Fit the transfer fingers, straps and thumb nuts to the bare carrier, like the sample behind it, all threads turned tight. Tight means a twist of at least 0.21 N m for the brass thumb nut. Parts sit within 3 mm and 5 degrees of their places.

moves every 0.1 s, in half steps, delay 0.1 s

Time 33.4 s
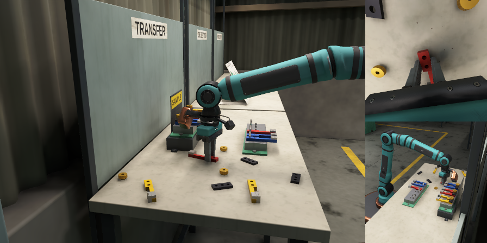C515 R522603493500600500448501415021

R502494499
R502484499
R503466501500502500500
R511440507501514502500
R523418520501532502500
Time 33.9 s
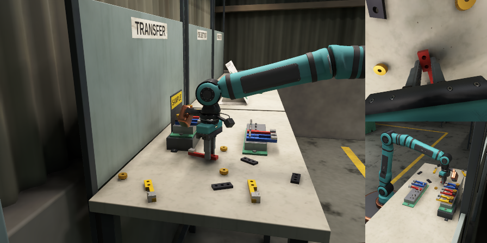C515 R522600493501600500447501415022

R545416542501568502500
R565428565500598500500
R578444578500620500500
R584454584500628500500
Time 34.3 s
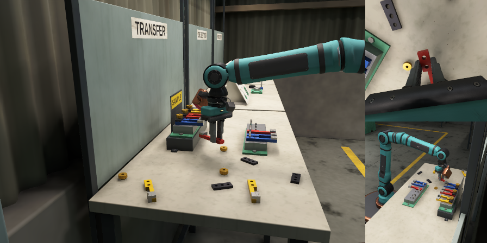C515 R530587502500600500416500446022

R586460583502630499500
R584464584501630497500
R584468584501630497500
R585474586501630497500
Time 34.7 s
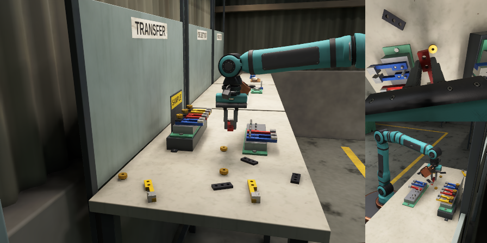C515 R544580517499600500403500523022

R587478585502630499500
R587482585502630499500
R586488583500630500500
R584496582499628498500
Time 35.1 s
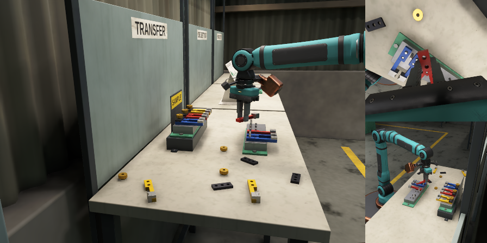C515 R559577532499600500449500586022

R577512576499618498500
R565528565501600497500
R543536543501564497500
R523534520502532499500
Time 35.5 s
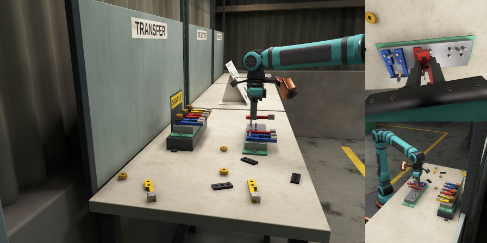C515 R572580545500600500516500599022

R508522504500510500500
hold
R504500499
hold
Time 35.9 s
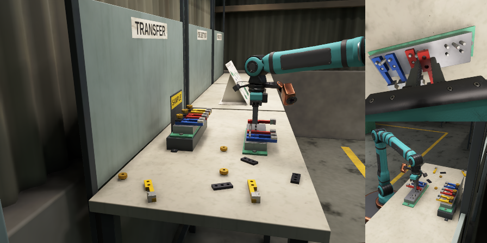C515 R573584546500600500524500597022

hold
R502508499
R501518497
R501522497
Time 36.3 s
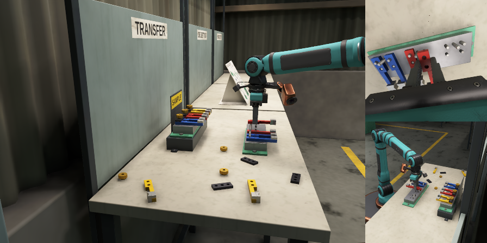C515 R573585547500600500524500597022

R501518497
R502516499
R502518499
R502520499
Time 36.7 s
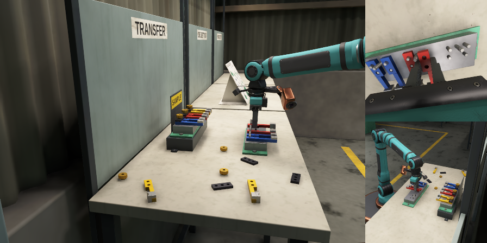C515 R573589547500600500524500597022

R502518499
R502512499
hold
hold
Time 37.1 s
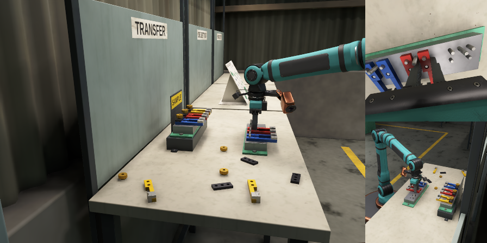C515 R573593547500600500524500597022

hold
R502498499502500499510
R502498499502500499505
hold
R503496497500500500500
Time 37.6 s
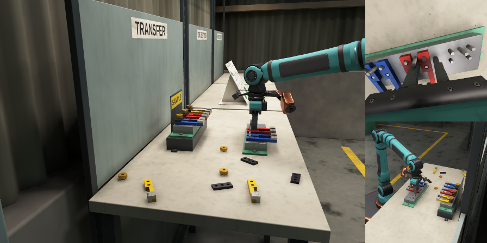C515 R573593547500600500524500597027

R503494497
R501482497
R501464497
R501428497
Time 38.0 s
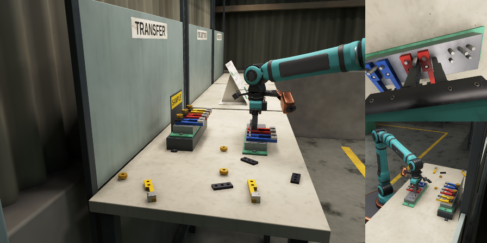C515 R573592547500600500524500597027

R501404491500496500500
R491416454500480500500
R480450408500458500500
R470486369500442500500
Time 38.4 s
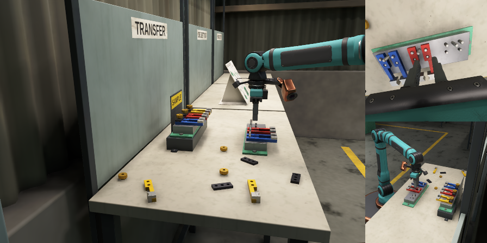C515 R573579545500600500520500598027

R467506353500434500500
R465518349498430501500
R465522347498430501500
R467524347498430501500
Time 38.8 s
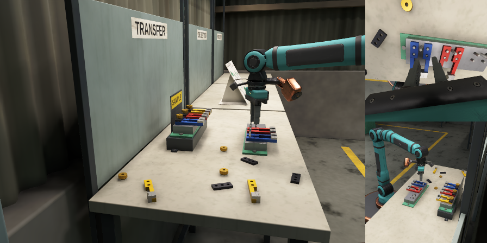C515 R567578521501600501483499598027

R467526347498430501500
R467528347498430501500
R464530346498430501500
R464528346498430501500
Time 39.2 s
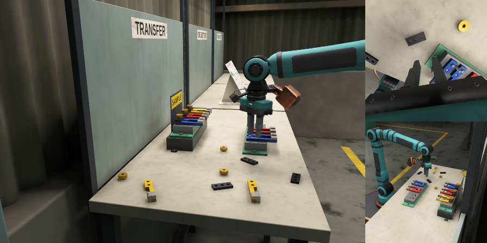C515 R561583494501600501443500582027

R465530347498430501500
R465532347498430501500
R465534349498432501500
R466532359498436501500
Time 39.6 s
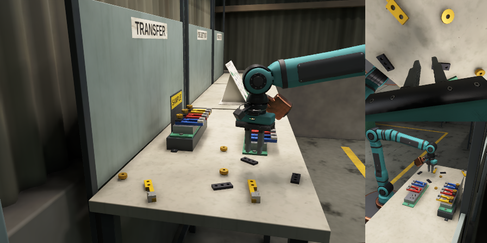C515 R554589467501600501414500551027

R471532375498442501500
R478528406498456501500
R488522437498472501500
R494512468498486501500
